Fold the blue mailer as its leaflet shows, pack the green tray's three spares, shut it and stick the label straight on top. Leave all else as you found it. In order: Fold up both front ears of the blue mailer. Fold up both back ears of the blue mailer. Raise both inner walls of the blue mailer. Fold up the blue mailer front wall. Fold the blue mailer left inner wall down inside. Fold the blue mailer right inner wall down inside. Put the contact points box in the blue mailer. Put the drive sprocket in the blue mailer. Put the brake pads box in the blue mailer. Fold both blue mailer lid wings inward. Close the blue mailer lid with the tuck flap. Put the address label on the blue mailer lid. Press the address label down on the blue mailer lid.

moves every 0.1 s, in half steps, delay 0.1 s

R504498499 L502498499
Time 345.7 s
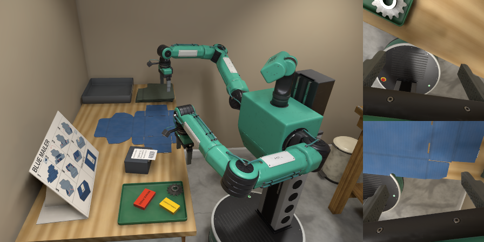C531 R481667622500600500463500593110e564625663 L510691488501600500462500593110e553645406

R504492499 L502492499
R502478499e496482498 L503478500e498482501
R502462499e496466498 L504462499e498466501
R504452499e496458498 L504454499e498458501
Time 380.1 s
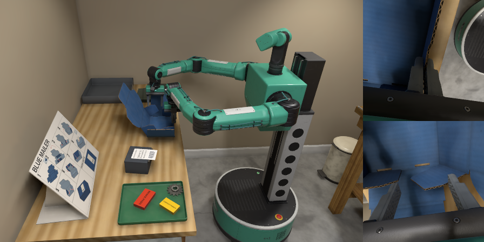C531 R467700624497600500401497489072e531653691 L497709589502600500600498508003e532654503

R537526504
R518528501
R509526498
L498520497
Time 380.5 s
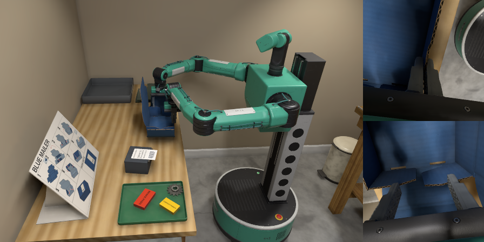C531 R474702625497600500401497490070e533654697 L497709589502600500600498508003e532655503

hold
hold
L501508494500500503519
L504496492500506503500
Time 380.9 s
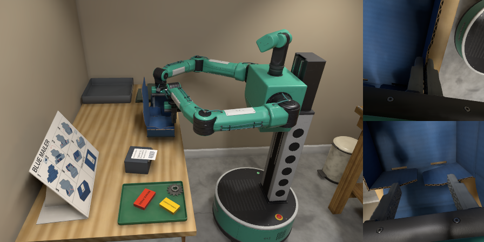C531 R474702625497600500401497490070e533654697 L497709589502600500600498508003e532655504

L504494492500504503500
L503484495501500502508
L501446492503496500500
L498406481506488501507
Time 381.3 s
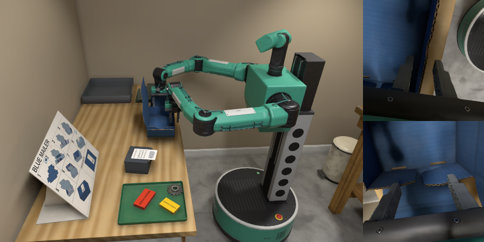C531 R473702625498600500401498490070e533654697 L497704588500600501600500506030e533653501

L488404456518466501500
L477430429534442501507e532490395
L467450411541430500500
L468458408542428502506
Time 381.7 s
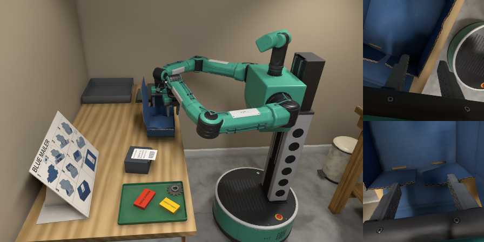C531 R473702625498600500401498490070e533654697 L493688575495598521591496541044e539649482

L467472411541426503500
L466482412541426503507
L465492411542428502500
L462500407542428502507
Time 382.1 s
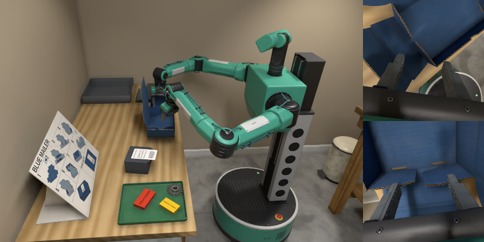C531 R474702625498600500401498490070e533654697 L487683558478589539562482576057e549654464

L462504407542428502500e574532423
L462504407542428502506e576524429
L464514406542428502500
L467530411541436500500
